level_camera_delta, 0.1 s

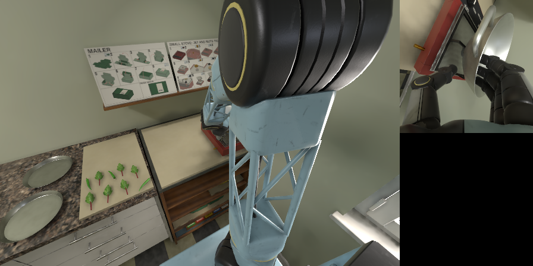R 147 528 698, 37 67 65, 33 -74 58, 40, tips 0 -33 176, 30 30 178, 0 31 178, -30 30 178. Camera 724, 0 63 78, 100 0 0

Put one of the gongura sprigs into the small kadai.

R489463481500500500509t500495500i500505500m500505500r500505500
